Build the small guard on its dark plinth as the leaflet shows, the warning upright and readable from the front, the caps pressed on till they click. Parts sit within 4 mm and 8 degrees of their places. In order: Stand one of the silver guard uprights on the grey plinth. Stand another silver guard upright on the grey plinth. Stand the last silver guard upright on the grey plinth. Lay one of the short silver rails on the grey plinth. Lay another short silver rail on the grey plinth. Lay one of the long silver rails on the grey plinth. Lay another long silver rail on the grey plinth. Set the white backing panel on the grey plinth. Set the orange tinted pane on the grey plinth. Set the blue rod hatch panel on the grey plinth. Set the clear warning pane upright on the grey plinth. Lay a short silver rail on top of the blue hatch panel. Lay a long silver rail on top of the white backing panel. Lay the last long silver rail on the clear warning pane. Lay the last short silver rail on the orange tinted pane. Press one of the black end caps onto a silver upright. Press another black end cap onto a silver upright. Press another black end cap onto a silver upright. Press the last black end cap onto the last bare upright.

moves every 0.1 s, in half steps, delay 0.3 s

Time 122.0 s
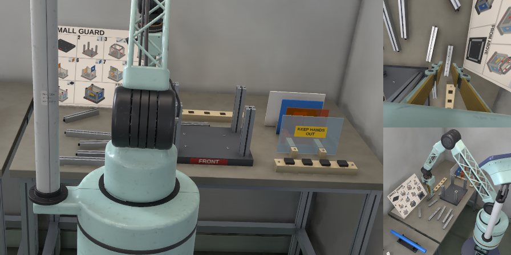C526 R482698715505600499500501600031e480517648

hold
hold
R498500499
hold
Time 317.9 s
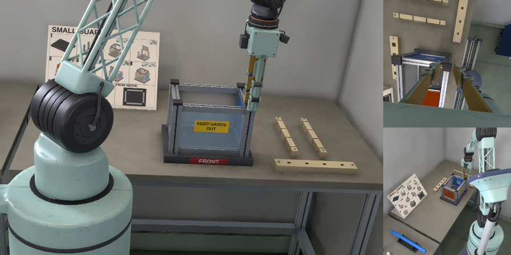C526 R562666648500600500509500400044e504497591

R501420491500500500509
R502408477
R503410461499500502518
R505416447
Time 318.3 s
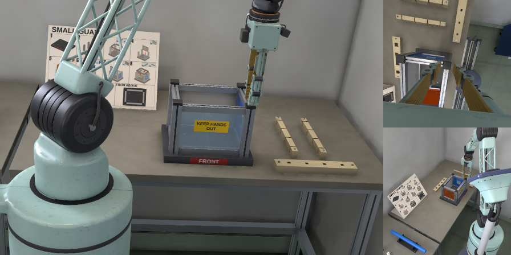C526 R563660648500600500509500400046e500494588

R506422439497500500512
R505430437
R505440445497500500505
R505454457
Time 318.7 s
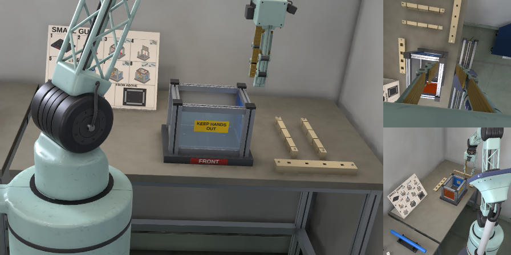C526 R563640641501600501509501400065e491487576

R502468470
R503480482
R502490490
R502496494
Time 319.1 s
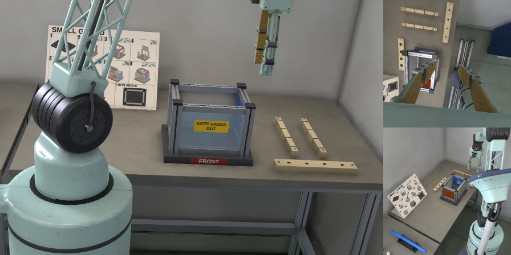C526 R564627629501600501509501400079e484482565

hold
hold
hold
hold
